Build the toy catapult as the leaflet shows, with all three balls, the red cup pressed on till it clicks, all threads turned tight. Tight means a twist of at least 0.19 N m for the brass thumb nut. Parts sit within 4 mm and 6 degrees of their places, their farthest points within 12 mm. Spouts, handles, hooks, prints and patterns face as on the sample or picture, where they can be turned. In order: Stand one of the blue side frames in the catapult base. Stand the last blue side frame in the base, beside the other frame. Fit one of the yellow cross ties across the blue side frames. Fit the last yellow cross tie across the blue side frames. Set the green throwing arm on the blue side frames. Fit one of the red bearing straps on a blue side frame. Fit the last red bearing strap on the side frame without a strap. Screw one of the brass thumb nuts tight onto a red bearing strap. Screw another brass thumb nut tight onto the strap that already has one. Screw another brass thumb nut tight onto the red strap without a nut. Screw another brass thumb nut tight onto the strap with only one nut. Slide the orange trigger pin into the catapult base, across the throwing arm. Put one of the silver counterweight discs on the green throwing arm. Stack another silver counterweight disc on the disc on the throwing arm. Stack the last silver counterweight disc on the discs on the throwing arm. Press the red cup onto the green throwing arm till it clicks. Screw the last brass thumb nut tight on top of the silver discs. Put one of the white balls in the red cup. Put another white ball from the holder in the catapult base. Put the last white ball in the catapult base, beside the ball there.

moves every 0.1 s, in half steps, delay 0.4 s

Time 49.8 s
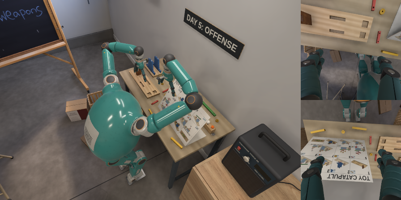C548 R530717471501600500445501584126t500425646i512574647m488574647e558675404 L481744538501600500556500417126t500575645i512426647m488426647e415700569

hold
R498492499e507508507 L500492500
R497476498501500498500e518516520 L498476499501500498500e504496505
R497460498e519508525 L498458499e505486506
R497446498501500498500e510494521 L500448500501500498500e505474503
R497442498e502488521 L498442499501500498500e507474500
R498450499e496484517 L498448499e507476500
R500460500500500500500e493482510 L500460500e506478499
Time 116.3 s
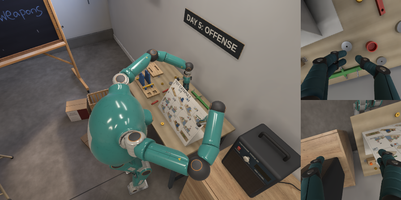C548 R581724382500600500477500597126t500425646i512574647m488574647e548682317 L580774525500600499497501600020t500519645i512482647m488482646e509693532

B507506448
B506505457
B504504467
B503503478
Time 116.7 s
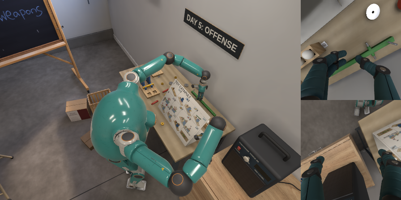C548 R575724360500600500499500600126t500425646i512574647m488574647e529682304 L606774500500600499519501598020t500519645i512482647m488481646e538693523

B502501490
hold
hold
hold
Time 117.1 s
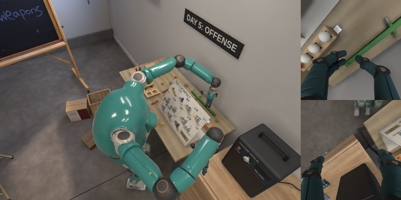C548 R569724347500600500512500599126t500425646i512574647m488574647e515682298 L618774482500600499532501595020t500519645i512482647m488481646e554693514

hold
hold
hold
L495500505500520500500t500506500i500495500m500495500
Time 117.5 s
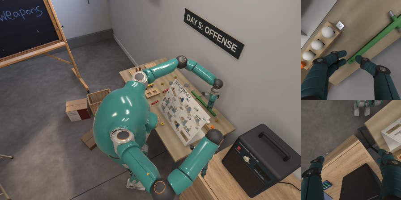C548 R568724346500600500514500599126t500425646i512574647m488574647e514682298 L620774479500600499534501594020t500519645i512482647m488481646e556693512

L487500510500544500500
L482500514500564500500
L478500519500576498500
L478500519500580498500i500499500
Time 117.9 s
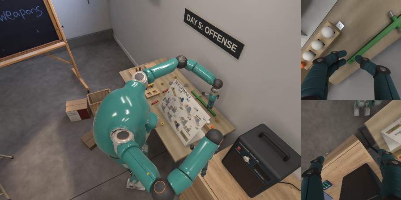C548 R568724346500600500514500599126t500425646i512574647m488574647e514682298 L620774479500600499536501593021t500519645i512482647m488481646e556693512

L478500519500580500500
L478500517500582500500
L480500517500582500500
L482500518500582500500e484496520
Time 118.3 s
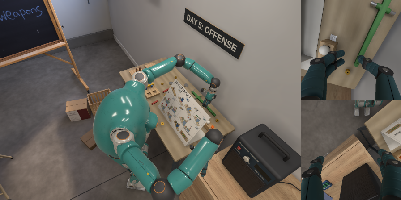C548 R568724346500600500514500599126t500425646i512574647m488574647e514682298 L616774483501600499576500565031t500525645i512477647m488477647e554693517

L484502518500582500500e486496518
L488502518498582500500e486500518
L490504519498582500500e490504515
L496502519500582498500
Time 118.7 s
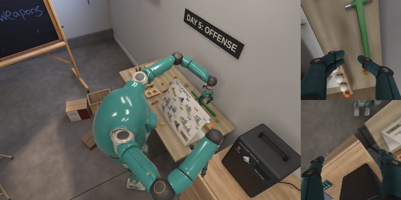C548 R568724346500600500514500599126t500425646i512574647m488574647e514682298 L611774487500600500600500509031t500525645i512477647m488477647e550693523

L498506516500582498500
L502506518500582500500
L506504519500582500500
L508506517500582500500
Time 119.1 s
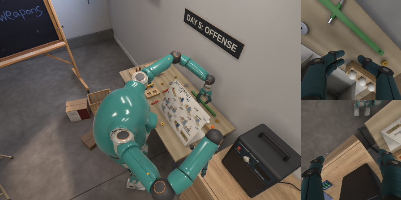C548 R568724346500600500514500599126t500425646i512574647m488574647e514682298 L609774491500600499587499450031t500525645i512477647m488477647e548693527

L512508517500582500500
L514508518500582500500
L518508518500582498500e505506495
L520510518500582498500
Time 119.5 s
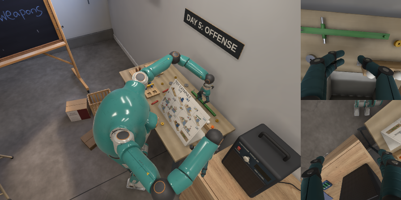C548 R568724346500600500514500599126t500425646i512574647m488574647e514682298 L609775495500600500542500409031t500525645i512477647m488477647e546695528

L520510518500582500500
L520508518500584500500
L522510517498584500500
L520518518500580500500
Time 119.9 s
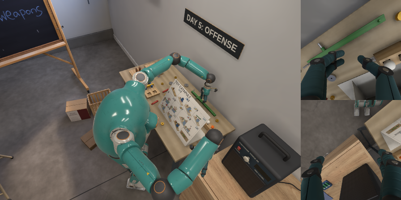C548 R568724346500600500514500599126t500425646i512574647m488574647e514682298 L613777499500600500482500402031t500525645i512477647m488477647e547697528

L518528516500572498500
L511532511500548498500
L504532503500520500500
L502520500500506500500
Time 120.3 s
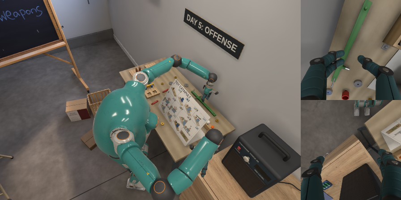C548 R568724346500600500514500599126t500425646i512574647m488574647e514682298 L617779503500600500429499430031t500525645i512477647m488477647e549701526

L500508500
L500500500
hold
L500502500
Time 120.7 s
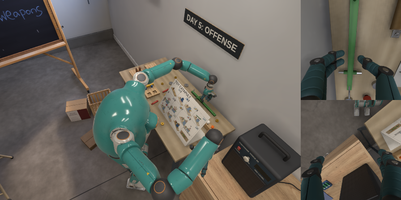C548 R568724346500600500514500599126t500425646i512574647m488574647e514682298 L619786504500600500411500454031t500525645i512477647m488477647e551706524

L498510498
L498522496502500500500
L498528498
L498530498
L498528500
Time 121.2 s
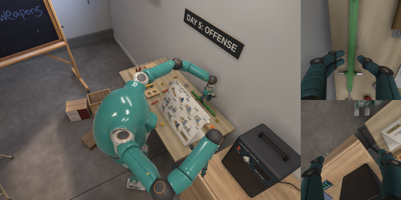C548 R568724346500600500514500599126t500425646i512574647m488574647e514682298 L619787504500600500411500454031t500525645i512477647m488477647e551706524

L500522500
L500512500
hold
L498504498500500500500
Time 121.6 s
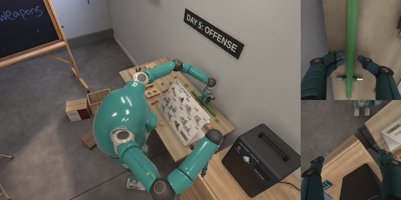C548 R568724346500600500514500599126t500425646i512574647m488574647e514682298 L619793504500600501411500454031t500525645i512477647m488477647e551709523

Li500499500
hold
Lt500497500i500504500m500504500
Lt500496500
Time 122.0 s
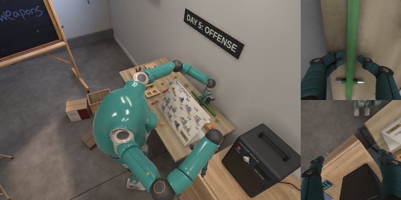C548 R568724346500600500514500599126t500425646i512574647m488574647e514682298 L619795504501600501411501454031t500525645i512477646m488477646e551710523

Lm500505500
Lt500496500i500504500m500505500
Lt500496500i500504500m500505500
Lt500496500i500504500m500505500
Lt500496500i500504500m500505500
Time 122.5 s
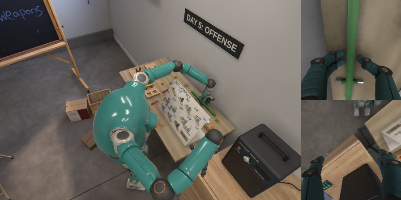C548 R568724346500600500514500599126t500425646i512574647m488574647e514682298 L619795504501600501411501454026t500522645i512479646m488479646e551710523

Lt500496500i500504500m500505500
Lt500500501i500500501m500501500
Lt500491496i500507497m500507497
Lt500481491i500514494m500515494
Lt500474487i500520491m500520491
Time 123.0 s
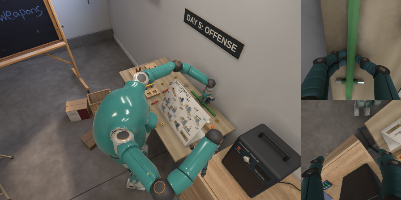C548 R568724346500600500514500599126t500425646i512574647m488574647e514682298 L619795504501600501411501454018t500518645i512483647m488484647e551710523

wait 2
R500490500 L500488500m500520492e500486500
R500478500 L500468500
R500464500 L496440498
R500458500 L487420494
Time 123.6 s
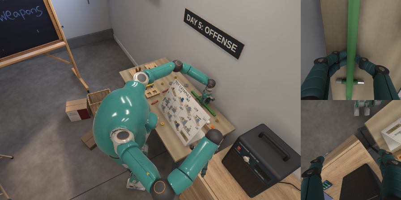C548 R568724346500600500514500599126t500425646i512574647m488574647e514682298 L619795504501600501411501454014t500516645i512485646m488485646e551710523

R500466500 L480408486
R500478500 L472408483
R500490500 L470414484
R500496500 L474420485
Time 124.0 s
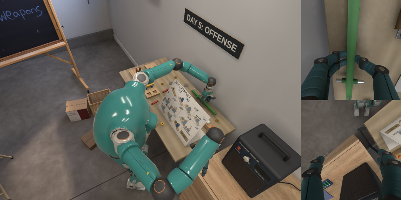C548 R568720345500600500514500599126t500425646i512574647m488574647e514681298 L618788504500600501411501454014t500516645i512485646m488485646e551706524

L480442488
L487464494
L496482497
L500494498
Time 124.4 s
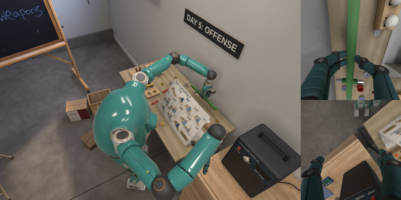C548 R568714346500600500514500599126t500425646i512574647m488574647e514679299 L613769500501600501411501454014t500516645i512485646m488485646e546695530

hold
L500500500502500500500
hold
hold
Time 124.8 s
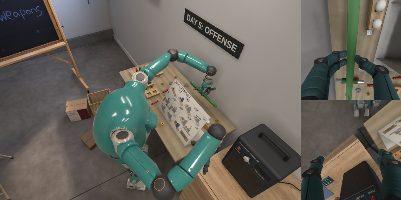C548 R568714346500600500514500599126t500425646i512574647m488574647e514679299 L610760499501600501411501454014t500516645i512485646m488485646e543691531

B500500501
B499501506
B498504515
B496507526
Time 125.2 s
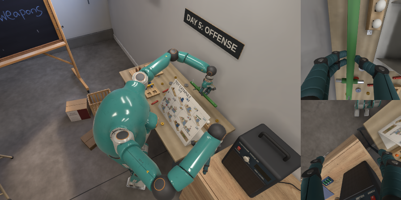C548 R568714346500600500514500599126t500425646i512574647m488574647e514679299 L610759499501600501411501454014t500516645i512485646m488485646e543691531

B495510537
B493513548
B492515556
B491516563
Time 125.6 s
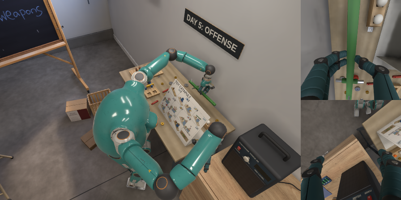C548 R570714349500600500511500599126t500425646i512574647m488574647e517679301 L607759504501600502413501451014t500516645i512485646m488485646e541691533

B490517569
B488519574
B488520577
B488520578
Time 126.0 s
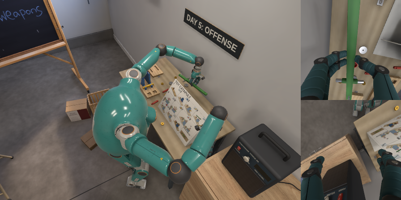C548 R577714373500600500496500600126t500425646i512574647m488574647e530679315 L590760531500600502421501438014t500516645i512485646m488485646e522691548

B488520579
B488519576
B489518572
B490517567
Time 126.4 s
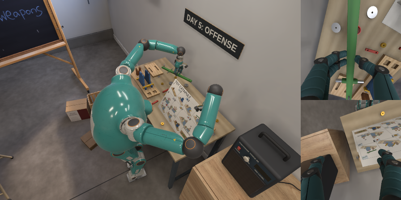C548 R581714408500600500474500596126t500425646i512574647m488574647e548679340 L558760565500600502437501422014t500516645i512485646m488485646e489691566

B491516561
B492514554
B494511545
B495509536
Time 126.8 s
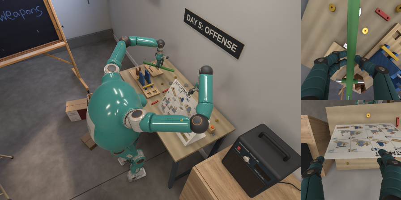C548 R576714443500600500452500588126t500425646i512574647m488574647e560679371 L518760591500600501456501410014t500516645i512485646m488485646e450691577

B497506525
Lt500477488m500521490 B498504513
hold
hold
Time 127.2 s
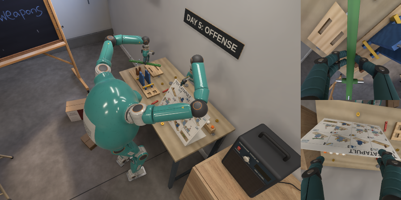C548 R569714466500600500439500580126t500425646i512574647m488574647e564679394 L489760603500600501471501404014t500516645i512485646m488485646e422691579

hold
hold
hold
L500496494496480499500
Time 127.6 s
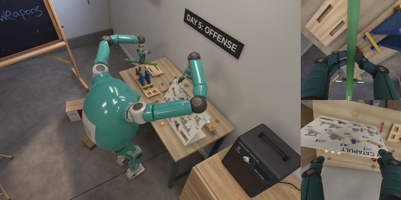C548 R567714471500600500437500577126t500425646i512574647m488574647e564679401 L482760606500600501474501403014t500516645i512485646m488485646e413691579

L498492487493456496500
L496488483490436497500
L494488479486426498500
L494488476483420499500
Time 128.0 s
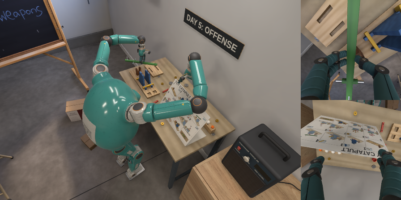C548 R567714471500600500437500577126t500425646i512574647m488574647e564679400 L482760605499600501475501403014t500516645i512485646m488485646e413691579

L495488478482420500500
L495486478482420503500e487486497
L495486478479420506500
L497486476479420509500
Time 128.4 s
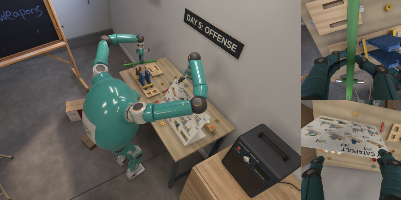C548 R567714471500600500437500577126t500425646i512574647m488574647e564679400 L481757601504600493524492403014t500516645i512485646m488485646e411691578

L495488478478420510500
L495486478477422512500
L495488478476422513500
L495492478476424516500
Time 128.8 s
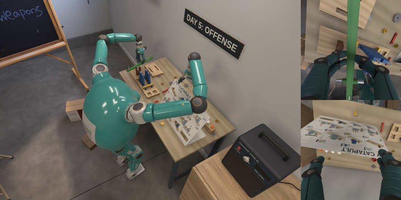C548 R567714471500600500437500577126t500425646i512574647m488574647e564679400 L481754596509598482575481436014t500516645i512485646m488485646e407689578

L497496476474424518500
L495508475473426519500
L495522478476434519500e488500498
L498532487484460513500e497504500
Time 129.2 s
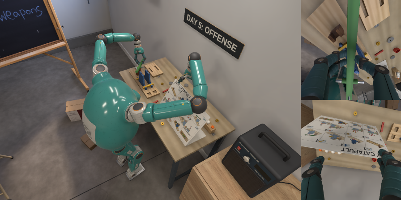C548 R567714471500600500437500577126t500425646i512574647m488574647e564679400 L480752591515595472598483492014t500516645i512485646m488485646e404688577

L500530494493484505500e502506501
L500520497
L500506500
hold
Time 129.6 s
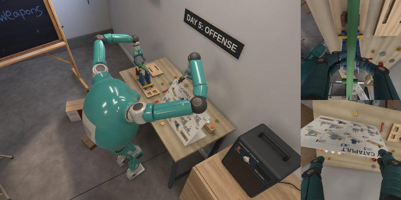C548 R567714471500600500437500577126t500425646i512574647m488574647e564679400 L479755586519591464590498543014t500516645i512485646m488485646e401688577

hold
L500506500501494493500
L497516500503490487500
L496524502505490485500
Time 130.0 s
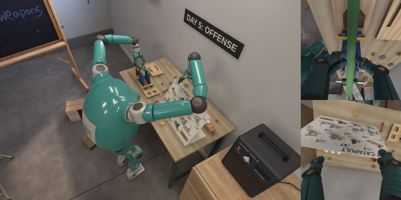C548 R567714471500600500437500577126t500425646i512574647m488574647e564678400 L479758585519591463589500546014t500516645i512485646m488485646e402689577

L499526502505490485500
L500526500
L500522500
L500518500
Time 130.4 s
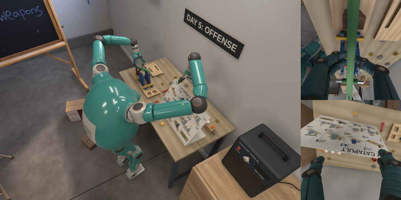C548 R567714471500600500437500577126t500425646i512574647m488574647e564679400 L479761585526590465586494550014t500516645i512485646m488485646e399689577

L500510500
L498506499500504500500
L497504497500508500500
L497504497496510505500
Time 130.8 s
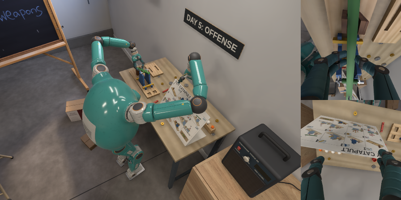C548 R567714471500600500437500577126t500425646i512574647m488574647e564679400 L479766586532589468584489553014t500516645i512485646m488485646e395691576

L497502497495512509500
L501504498494512513500
L502506501493510515500
L502510501495504512500
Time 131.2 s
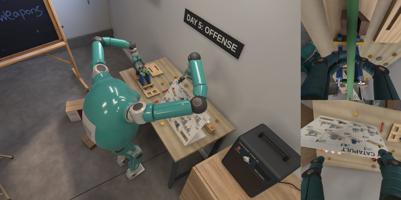C548 R567714471500600500437500577126t500425646i512574647m488574647e564678400 L479768585530589466586489550014t500516645i512485646m488486646e396692577

L500512503
L499510504
hold
hold
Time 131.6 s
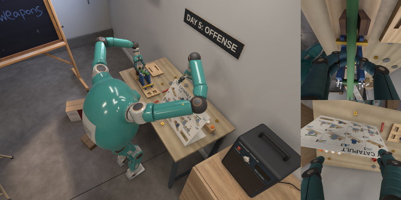C548 R567714471500600500437500577126t500425646i512574647m488574647e564679400 L479769584519589459590500543014t500516644i512485646m488485646e403693578

L497496503
L497484503
L497476503
L500472500
